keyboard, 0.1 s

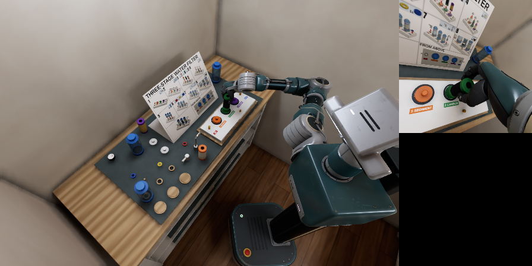R 147 811 779, -2 100 0, -39 -1 92, 32, tips 15 23 124, 24 68 125, 6 70 125, -10 43 56, -22 42 51. Base. Camera 954, 0 82 57, 100 0 0

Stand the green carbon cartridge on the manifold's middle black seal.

> f4 x15
